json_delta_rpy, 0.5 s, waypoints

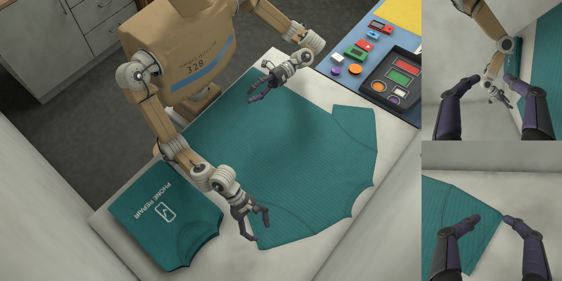R 639 -345 73, 70 -3 -71, -4 -100 0, 41, tips 0 -29 146, 0 29 147. L 344 -32 235, -21 -97 -11, -3 12 -99, 42, tips 0 29 146, 0 -29 147. Base. Camera 746 -611 1163, -37 33 -87, 74 66 -6

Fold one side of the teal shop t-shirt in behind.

{"right": {"position": {"x": 3.5, "y": -1.1, "z": -13.0}, "rotation": {"roll": 0.0, "pitch": 0.1, "yaw": 0.8}, "grip": 0.32, "thumb": {"thumb_x": 0.0, "thumb_y": -0.3, "thumb_z": 0.1}, "index": {"index_x": 0.0, "index_y": 0.2, "index_z": -0.3}}, "left": {"position": {"x": -66.6, "y": -59.5, "z": -33.4}, "rotation": {"roll": 19.6, "pitch": 21.7, "yaw": -2.7}, "thumb": {"thumb_x": 0.0, "thumb_y": 0.1, "thumb_z": 0.0}, "index": {"index_x": 0.0, "index_y": 0.3, "index_z": 0.2}}, "base": {"forward": 0.2, "left": 0.0, "turn_left": 0.0}}
